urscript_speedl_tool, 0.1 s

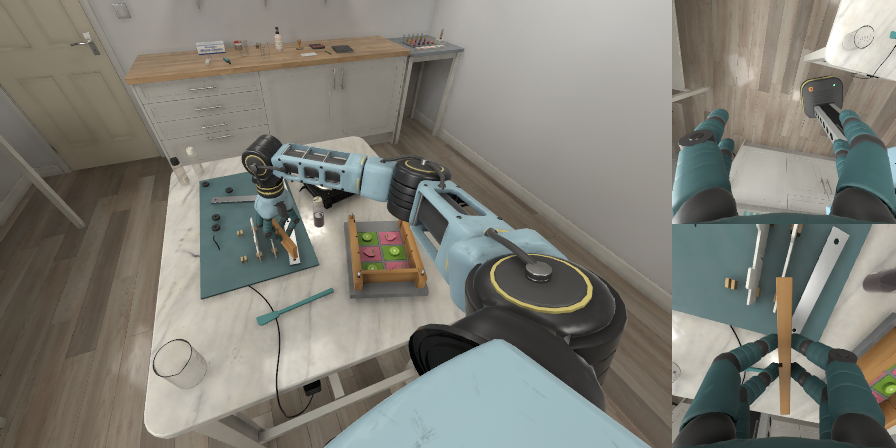R -145 510 472, -1 100 0, 80 0 60, 5, tips 19 -10 130, 19 11 131, -19 11 131, -19 -10 131. L -479 178 -111, 0 100 0, 85 0 53, 112, tips 19 66 131, 19 -66 131, -19 -66 131, -19 66 131. Base. Head -43 46. Camera 653, 0 71 70, 100 0 0

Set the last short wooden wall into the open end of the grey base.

speedl(in_tool([-0.080, 0.207, 0.000, 0.01, 0.01, -0.72]), a=5) # right
rq_move(255) # right
set_thumb([0.000, 0.000, 0.000]) # right
set_index([0.000, 0.000, 0.000]) # right
set_middle([0.000, 0.000, 0.000]) # right
set_ring([0.000, 0.000, 0.000]) # right
speedl(in_tool([0.000, 0.003, -0.001, 0.00, 0.00, 0.00]), a=5) # left
rq_move(0) # left
set_thumb([0.000, 0.000, 0.000]) # left
set_index([0.000, 0.000, 0.000]) # left
set_middle([0.000, 0.000, 0.000]) # left
set_ring([0.000, 0.000, 0.000]) # left
set_base([0.000, 0.000, 0.00])
set_head([0.00, 0.00])
